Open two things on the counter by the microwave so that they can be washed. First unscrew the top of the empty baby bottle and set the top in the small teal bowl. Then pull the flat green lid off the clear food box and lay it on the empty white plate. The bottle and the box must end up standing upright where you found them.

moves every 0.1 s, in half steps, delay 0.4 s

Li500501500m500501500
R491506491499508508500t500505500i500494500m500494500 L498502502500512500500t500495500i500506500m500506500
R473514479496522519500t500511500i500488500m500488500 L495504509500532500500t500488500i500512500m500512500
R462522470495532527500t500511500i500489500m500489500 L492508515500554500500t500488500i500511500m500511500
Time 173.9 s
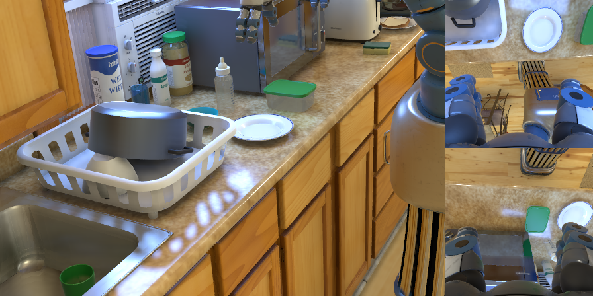C526 R572612729500600500448500415115t500428616i515570617m485570617e638537694 L515607635500600500552500585114t500572616i515429617m485429617e572537585

R456526465491538529500t500510499i500490499m500490499 L490512519500574500500t500490499i500511499m500511499
R452528465488544532500t500510499i500490499m500490499 L488514522500584500500t500490499i500511499m500511499
R450530466484550532500t500511500i500489500m500489500 L487514526500588500500t500489500i500511500m500511500
R448532466480554533500i500495500m500495500 L487514526500590500500t500488500i500512500m500512500
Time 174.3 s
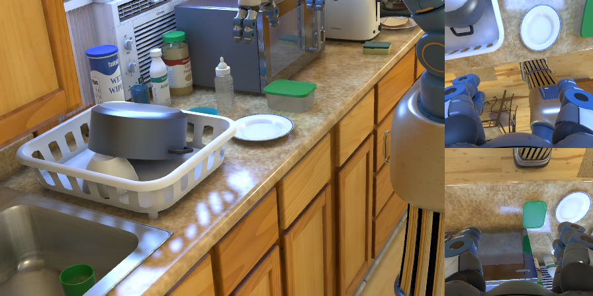C526 R569614727493600499442495419109t500433617i515565618m485565618e639537693 L515607636500600500561500579109t500567617i515435618m485435618e572537586

R445536464476556533500t500507500i500494500m500494500 L487514524500590500500t500488500i500512500m500512500
R445538464470560534500t500501500i500498500m500498500 L487516524502588500500t500498500i500501500m500501500
R444540468466562532500t500502500i500498500m500498500 L487514524502588500500t500492499i500506499m500506499
R444542470463564531500t500513498i500490499m500490499 L487514524500590500500t500497500i500503500m500503500
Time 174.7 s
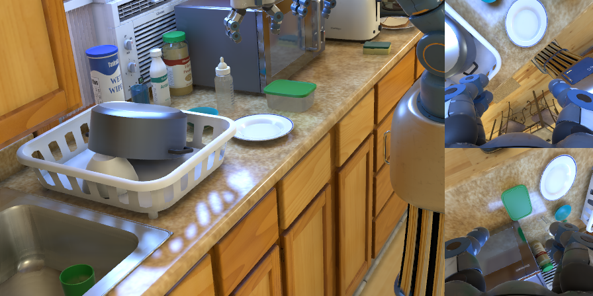C526 R557621718468595496420471447082t500447616i515551617m485551617e639536693 L512610642500600500598500522080t500553616i515450617m485450617e567540589

R444544472459566531500t500502500i500497500m500497500 L487514524500590502500t500495500i500505500m500505500
R445544476457566531500t500507499i500493499m500493499 L487514526500588500500t500492499i500506500m500506500
R445546480457566529500t500496500i500502500m500502500 L487514524500588500500t500483496i500513498m500513498
R446546482457564529500 L487514526500590500500t500496500i500503500m500503500
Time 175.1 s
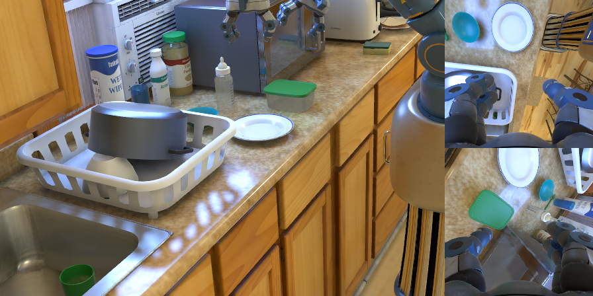C526 R545630711444583496417444495075t500451616i515548617m485548617e636538694 L509614647500600500590500457064t500544616i515457617m485457617e562545592

R448544484455564531500 L487514524500590500500t500504501i500498501m500498501
R450542488458562535500 L487516524500588500500i500495501m500495501
R451542492460560535500 L489514523502588500500
R453544494462556537500 L489514523500590500500
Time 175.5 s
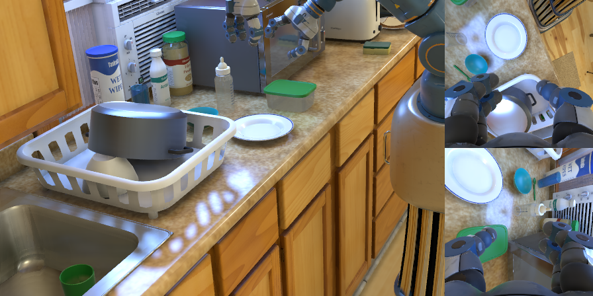C526 R533640706428569504442436551065t500456616i515543617m485543617e630548706 L506617653500600500543500410045t500533614i515465617m485465617e557550595

R455544495466554538500 L487514524500590502500e475534513
R458542499468552540500 L487514524500588500500
R462540501473548542500 L486514522500588500500
R464540502477544543500 L487514524502588500500
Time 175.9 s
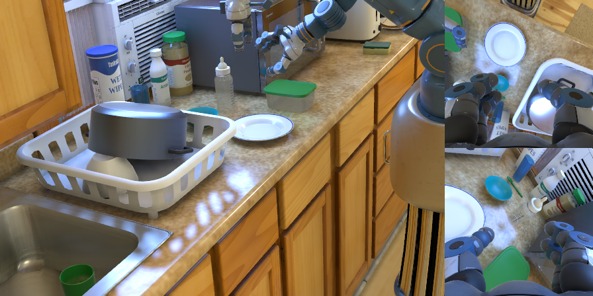C526 R522650703418554521488449585070t500453616i515545617m485545617e622571721 L503620658500600500478500403055t500539616i515462617m485462618e552556598

R468538504481542545500 L489514523500586500500
R470534506485538544500 L490512519500574502500
R474532505489534544500 L494508515500554502500
R484522502494524531500 L497504508500532500500
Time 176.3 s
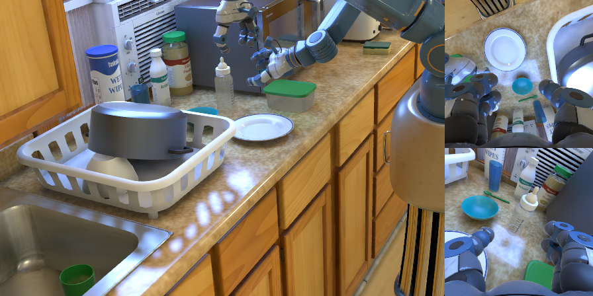C526 R513659703417536542534473590070t500453616i515545617m485545617e611598724 L500623663500600500422500438056t500540616i515461617m485461617e547563601

R494510501498510514500 L498500504500514500500
hold
R502498500 L502498500
hold
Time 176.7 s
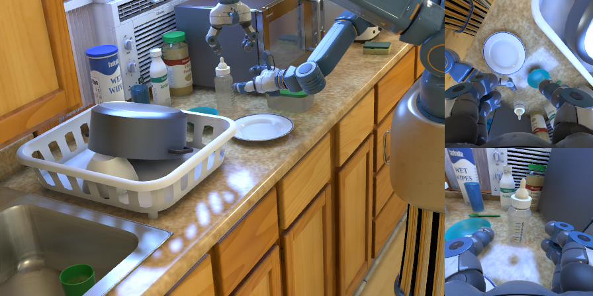C526 R507666705422518559560496580070t500453616i515545617m485545617e602620717 L498626667500600500402500479056t500540616i515461617m485461617e545568605

hold
R498502500
R483512512
R469524526
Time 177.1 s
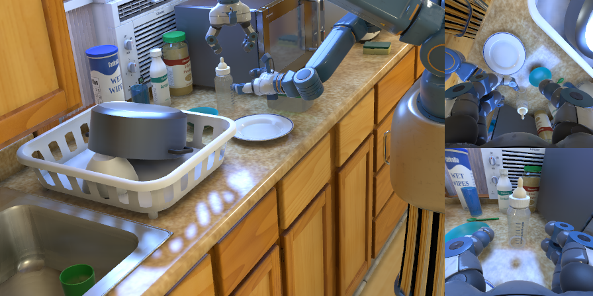C526 R506667705423514563563501577070t500453616i515545617m485545617e601624715 L498626668500600500401500485056t500540616i515461617m485461617e545569606

R458532533
R454536536
R459538531
R469536526
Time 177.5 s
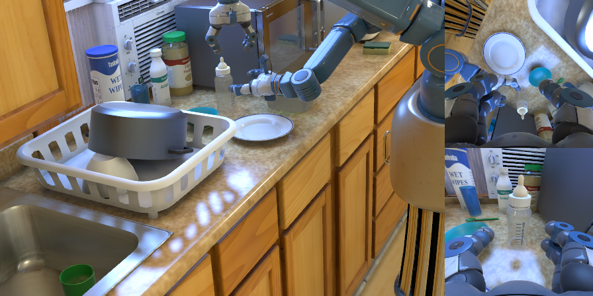C526 R504669707423514563563500577070t500453616i515545617m485545617e600624714 L498626668500600500401500485056t500540616i515461617m485461617e545569606

R474532521
R478528519
R487516512
hold
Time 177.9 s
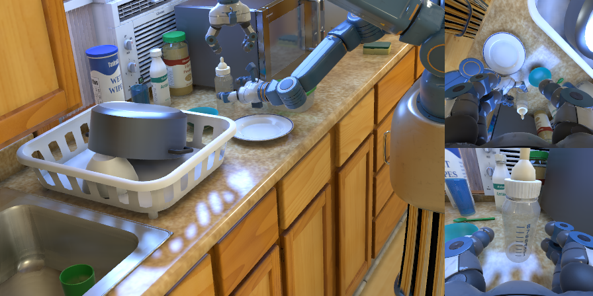C526 R495676713423514563563500577070t500453616i515545617m485545617e597629709 L497626668500600500401500485056t500540616i515461617m485461617e545569606

hold
hold
hold
Rt500503500i500497500m500497500
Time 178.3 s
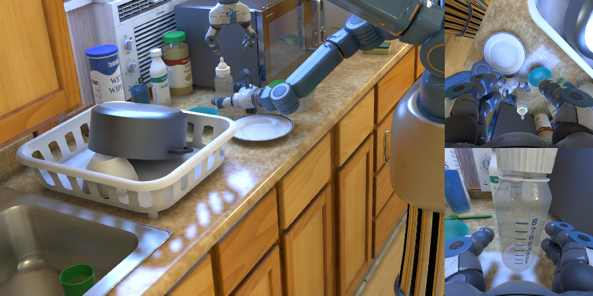C526 R490682717423514563563500577070t500453616i515545617m485545617e595634704 L497626668500600500401500485056t500540616i515461617m485461617e545569606

Rt500505500i500495500m500495500
Rt500505500
Rt500505500i500495500m500495500
Rt500505500i500495500m500495500
Rt500505500i500495500m500495500
Rt500505500i500495500m500495500
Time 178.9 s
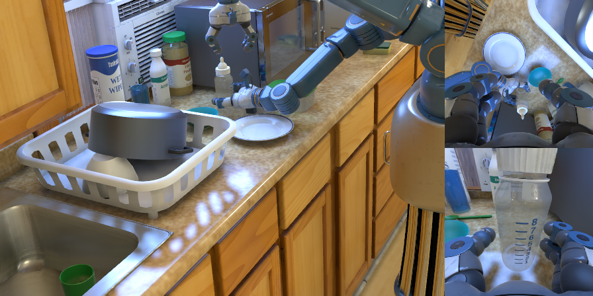C526 R491681717423514563563500577066t500455616i515544617m485544617e595633704 L498626668500600500401500485056t500540616i515461617m485461617e545569606

Rt500505500i500495500m500495500
Rt500499500i500501500m500498500
Rt500509498i500493499m500493499
Rt500518494i500485496m500486496
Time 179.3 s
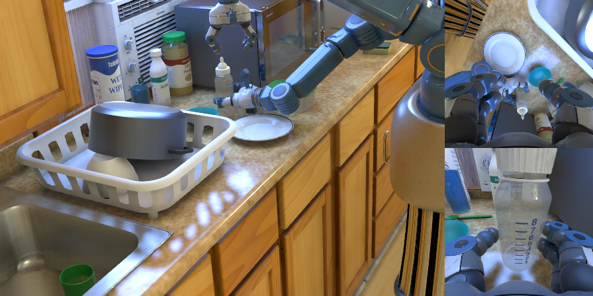C526 R491681717423514563563500577055t500461616i515538617m485538617e595633704 L498626668500600500401500485056t500540616i515461617m485461617e545569606

Rt500525489i500479493m500480493
R502496498
R505480493t500523490i500478492m500478492
R511462489 L504498500500502500500
R520454482502498500500 L515498508500518500500
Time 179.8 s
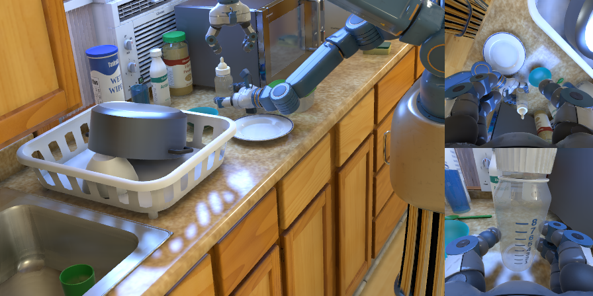C526 R491681717423514563563500577050t500464615i515536617m485536617e595633704 L498626668500600500401500485056t500540616i515461617m485461617e545569606

R529458472500494500500e520474534 L528498519500536500500
R540468461500482500500 L537498526500548500500
R547478452500470500500 L540498530500552500500
R556486445500464500500 L540498530500552500500
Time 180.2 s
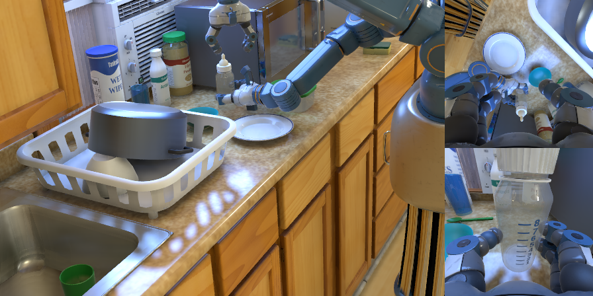C526 R492678716423514562563500578048t500465615i515536617m485536617e595631707 L498626668500600500401500486056t500540616i515461617m485461617e545569606

R561488440500462502500 L540498528500552500500
R561490436500462502500 L540498528500552500500
R561490436500462500500 L540498528500552500500
R559490439500464500500 L542498527500552500500
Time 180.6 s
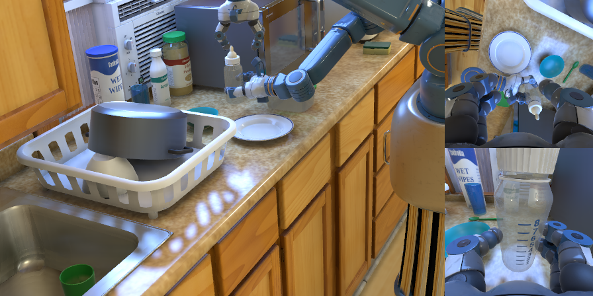C526 R500671708416514552553500585048t500466615i515536617m485536617e602624716 L505626673500600500402500518056t500540616i515461617m485461617e546568607

R556490443500466500500 L539498526500552500500
R545494452500472500500 L535498524502548500500
R530496466500480500500 L529498521502538500500
R516498482500488500500 L518498512500522500500
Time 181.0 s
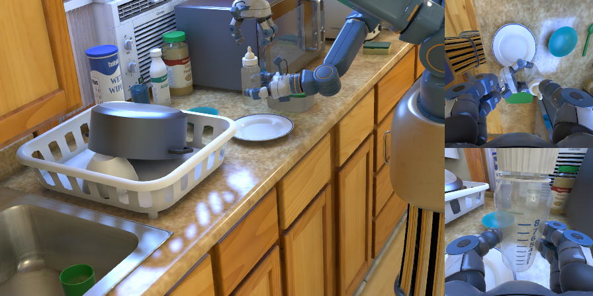C526 R513668694405514527527500596048t500466615i515536617m485536617e611618725 L513626679500600500416500555056t500540616i515461617m485461617e547568610

hold
L500500500
hold
hold
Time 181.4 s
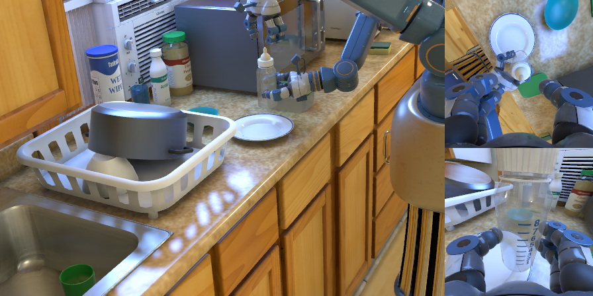C526 R522667684401514507507500600048t500466615i515536617m485536617e617614729 L521625684500600500440500580056t500540616i515461617m485461617e548568612

hold
L502522500t500498500i500502500m500502500e490514497
L502546500t500492498i500506499m500506499
L500560500t500498500i500502500m500502500
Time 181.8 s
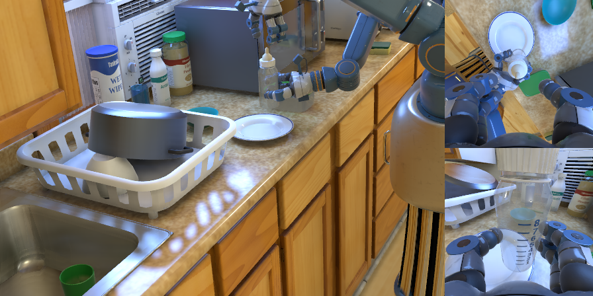C526 R523667684401514505505500600048t500466615i515536617m485536617e617614729 L521625685500600500443500582056t500540616i515461617m485461617e548568612

L500564500t500491498i500507498m500507498
L502560500t500501500i500500501m500500501
L502548500i500499500m500499500
L502526500t500504501
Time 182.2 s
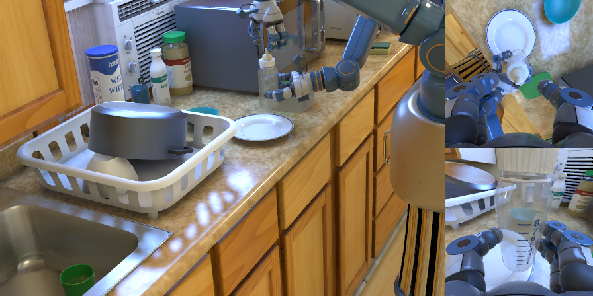C526 R523667684401514505505500600048t500466615i515536617m485536617e617614729 L521632685500600500443500582050t500537615i515464617m485464617e546570612

Lt500502501i500499500m500499500
hold
Lt500498500i500502500m500502500
Lt500495500i500505500m500505500
